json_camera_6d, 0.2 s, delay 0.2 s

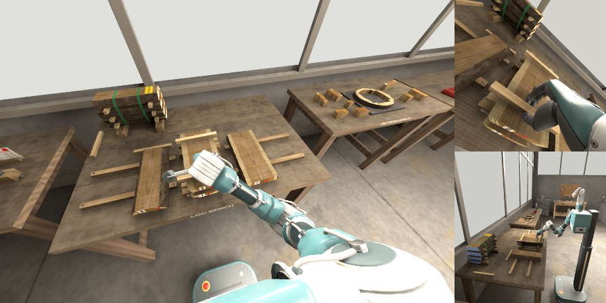R -96 86 598, -1 61 79, -28 -76 59, 13, tips 15 33 124, 24 61 125, 6 60 125, -10 42 56, -22 42 51. Base. Head -15 50. Camera 648, 0 -64 -77
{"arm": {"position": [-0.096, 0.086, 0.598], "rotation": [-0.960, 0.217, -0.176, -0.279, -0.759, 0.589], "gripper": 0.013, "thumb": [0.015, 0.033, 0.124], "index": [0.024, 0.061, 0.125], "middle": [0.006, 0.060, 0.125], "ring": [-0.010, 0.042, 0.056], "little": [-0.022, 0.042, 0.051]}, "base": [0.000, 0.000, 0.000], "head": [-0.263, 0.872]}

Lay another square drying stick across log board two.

{"arm": {"position": [-0.087, 0.087, 0.600], "rotation": [-0.959, 0.220, -0.180, -0.284, -0.757, 0.588], "gripper": 0.000, "thumb": [0.015, 0.037, 0.123], "index": [0.023, 0.058, 0.124], "middle": [0.006, 0.057, 0.124], "ring": [-0.011, 0.042, 0.056], "little": [-0.021, 0.041, 0.052]}, "base": [0.000, 0.000, 0.000], "head": [-0.261, 0.872]}
